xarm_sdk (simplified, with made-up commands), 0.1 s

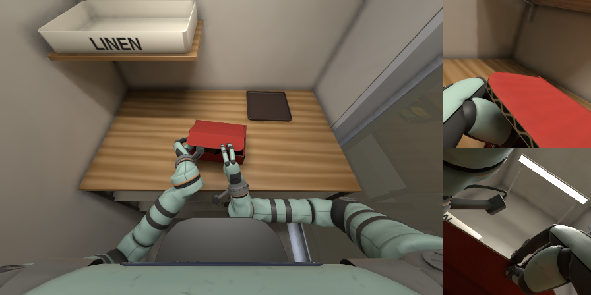R 368 -7 984, 96 26 3, -3 1 100, 0, tips 14 39 101, 17 48 105, 0 47 104. L 449 112 917, 80 -38 -47, -43 -90 -1, 0, tips 18 -38 102, 14 -48 105, 4 -48 104. Base. Head 0 52. Camera 112 0 1389, 54 0 -84, 0 -100 0
right.set_servo_cartesian([368.5, -7.4, 984.2, 88.2, 0.9, 105.3])
right.set_gripper_position(0)
right.move_thumb(13.9, 39.4, 101.2)
right.move_index(17.2, 48.2, 104.7)
right.move_middle(0.2, 47.0, 104.1)
left.set_servo_cartesian([448.6, 111.9, 917.0, -178.7, -62.1, -26.9])
left.set_gripper_position(0)
left.move_thumb(18.2, -37.6, 101.7)
left.move_index(13.8, -47.8, 104.6)
left.move_middle(4.2, -47.8, 104.5)
base.move(0.0, 0.0, 0.0)
head.move(0.0, 52.0)

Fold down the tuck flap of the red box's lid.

right.set_servo_cartesian([370.4, -7.4, 975.1, 87.3, 1.2, 105.3])
right.move_thumb(17.8, 65.2, 84.3)
right.move_index(16.5, 23.6, 91.2)
right.move_middle(3.8, 36.1, 97.9)
left.set_servo_cartesian([448.2, 111.9, 918.0, -179.5, -62.2, -26.3])
left.move_thumb(19.3, -64.5, 83.7)
left.move_index(16.9, -30.8, 97.6)
left.move_middle(3.6, -38.9, 99.5)
base.move(0.1, 0.0, 0.0)
